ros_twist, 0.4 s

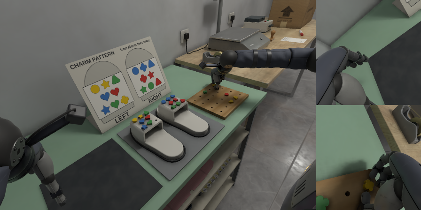R 578 -422 12, 2 -2 -100, 72 -70 3, 16, tips 17 25 106, 17 69 108, 7 44 74, -10 41 66, -22 39 60. L 482 356 174, 0 0 -100, -100 -2 0, 96, tips 15 12 123, 21 -103 125, 4 -106 126, -13 -107 121, -28 -104 102. Camera 158 303 491, 64 -50 -58, -67 -74 -10

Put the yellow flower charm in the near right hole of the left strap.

right_twist: {linear: {x: 0.000, y: 0.000, z: 0.000}, angular: {x: 0.00, y: 0.00, z: 0.00}}
right_gripper: {position: 0.007}
right_thumb: {thumb_x: 0.000, thumb_y: 0.009, thumb_z: 0.000}
right_index: {index_x: 0.001, index_y: -0.017, index_z: 0.000}
right_middle: {middle_x: 0.000, middle_y: 0.000, middle_z: 0.000}
right_ring: {ring_x: 0.000, ring_y: 0.000, ring_z: 0.000}
right_little: {little_x: 0.000, little_y: 0.000, little_z: 0.000}
left_twist: {linear: {x: 0.000, y: 0.000, z: 0.000}, angular: {x: 0.00, y: 0.00, z: 0.00}}
left_gripper: {position: 0.096}
left_thumb: {thumb_x: 0.000, thumb_y: 0.000, thumb_z: 0.000}
left_index: {index_x: 0.000, index_y: 0.000, index_z: 0.000}
left_middle: {middle_x: 0.000, middle_y: 0.000, middle_z: 0.000}
left_ring: {ring_x: 0.000, ring_y: 0.000, ring_z: 0.000}
left_little: {little_x: 0.000, little_y: 0.000, little_z: 0.000}
